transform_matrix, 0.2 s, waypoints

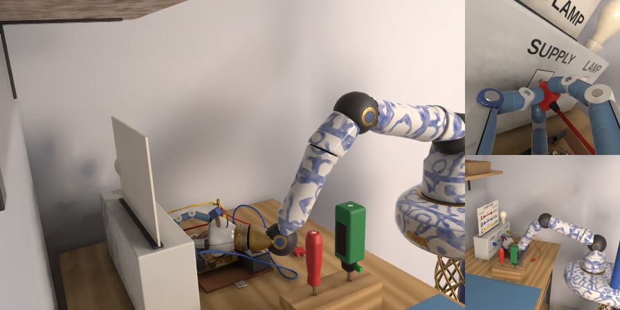R 773 -191 100, 79 -61 1, -61 -79 -2, 14, tips 0 -6 140, 18 5 144, -19 5 144. Base. Camera 1015 659 520, -42 -87 -26, -89 45 -6
matrix: -0.022 -0.614 0.789 0.773 -0.010 -0.789 -0.614 -0.191 1.000 -0.022 0.011 0.100; gripper: 0.014; thumb: 0.000 -0.006 0.140; index: 0.018 0.005 0.144; middle: -0.019 0.005 0.144
base: 0.000 0.000 0.000

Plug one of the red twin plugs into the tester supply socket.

matrix: -0.019 -0.612 0.790 0.784 -0.012 -0.790 -0.613 -0.192 1.000 -0.021 0.008 0.098; gripper: 0.001; thumb: 0.000 -0.005 0.140; index: -0.015 -0.002 0.123; middle: 0.013 -0.002 0.125
